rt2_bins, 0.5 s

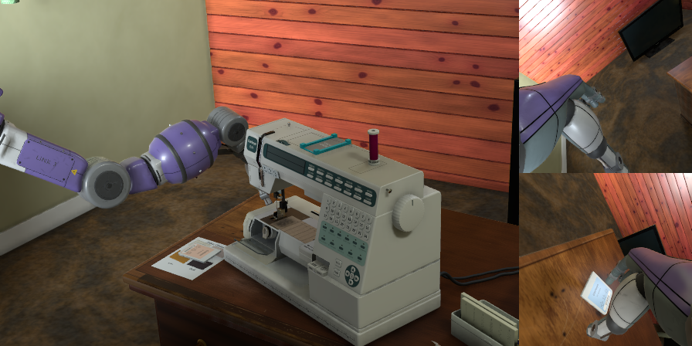R 654 -453 47, 6 -39 -92, 94 34 -8, 46, tips 15 5 125, 15 89 126, 6 43 74, -10 40 66. L 420 -16 528, 0 0 -100, -100 0 0, 96, tips 15 12 123, 21 -106 124, 4 -106 125, -13 -107 122. Camera -718 -1567 851, 71 59 -39, 62 -78 -7

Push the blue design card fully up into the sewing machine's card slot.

0 151 122 126 129 116 140 134 128 128 128 128 128 128 128 128 128 128 128 128 128 128 128 128 128 128 0 128 128 128 128 128 128 128 128 128 128 128 128
